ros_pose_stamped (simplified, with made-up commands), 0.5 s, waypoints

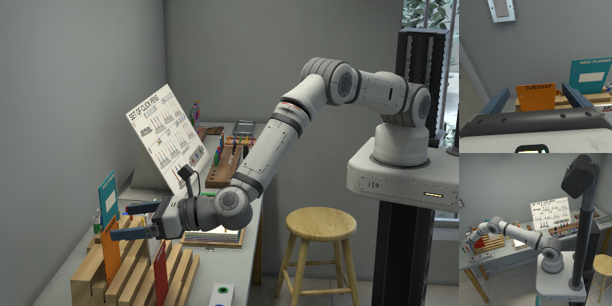R 802 -397 1002, 34 -93 -18, -94 -34 0, 110. Base. Camera 1723 303 1531, -85 -43 -32, -45 89 0
pose: {position: {x: 0.8018, y: -0.3968, z: 1.0018}, orientation: {x: 0.628, y: -0.439, z: 0.525, w: 0.369}}
gripper: {position: 0.1099}
base: {forward: 0.0000, left: 0.0000, turn_left: 0.000}

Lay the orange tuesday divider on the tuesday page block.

pose: {position: {x: 0.8131, y: -0.4264, z: 0.9890}, orientation: {x: 0.628, y: -0.439, z: 0.526, w: 0.368}}
base: {forward: 0.0004, left: 0.0000, turn_left: 0.000}
